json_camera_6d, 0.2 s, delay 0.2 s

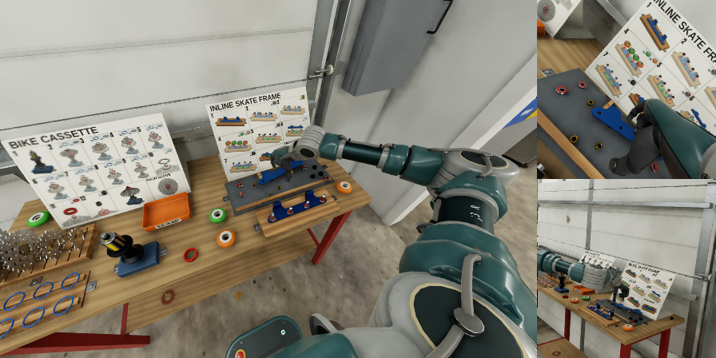R 46 -28 692, 0 67 75, -58 -61 54, 50, tips 15 1 124, 15 88 123, 6 43 74, -10 40 66, -21 39 60. Base. Head -23 48. Camera 566, 0 -67 -74
{"arm": {"position": [0.046, -0.028, 0.692], "rotation": [-0.814, 0.432, -0.388, -0.580, -0.609, 0.541], "gripper": 0.050, "thumb": [0.015, 0.001, 0.124], "index": [0.015, 0.088, 0.123], "middle": [0.006, 0.043, 0.074], "ring": [-0.010, 0.040, 0.066], "little": [-0.021, 0.039, 0.060]}, "base": [0.000, 0.000, 0.000], "head": [-0.396, 0.835]}

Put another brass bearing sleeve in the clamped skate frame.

{"arm": {"position": [0.037, -0.030, 0.688], "rotation": [-0.814, 0.432, -0.388, -0.581, -0.608, 0.541], "gripper": 0.024, "thumb": [0.017, 0.019, 0.107], "index": [0.017, 0.069, 0.108], "middle": [0.006, 0.043, 0.075], "ring": [-0.010, 0.040, 0.066], "little": [-0.021, 0.039, 0.060]}, "base": [0.000, 0.000, 0.000], "head": [-0.394, 0.835]}
